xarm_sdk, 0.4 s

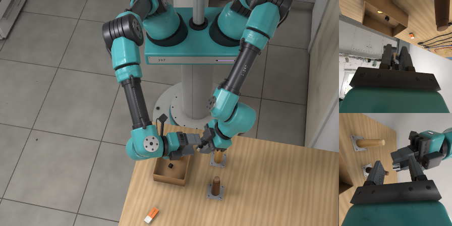R 688 -17 206, -25 91 -34, -8 33 94, 60. L 690 22 196, 15 -55 -82, 97 26 0, 21. Camera 1360 -14 1526, -52 -6 -85, -4 100 -4
right.set_servo_cartesian([687.7, -16.5, 205.9, 109.9, -0.2, -164.9])
right.set_gripper_position(539)
left.set_servo_cartesian([689.8, 22.1, 195.7, -180.0, 35.0, 104.9])
left.set_gripper_position(190)

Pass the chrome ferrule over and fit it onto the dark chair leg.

right.set_servo_cartesian([701.7, -68.6, 208.5, 109.9, -0.2, -165.0])
left.set_servo_cartesian([719.3, 43.1, 194.2, -180.1, 29.0, 104.8])
left.set_gripper_position(4)
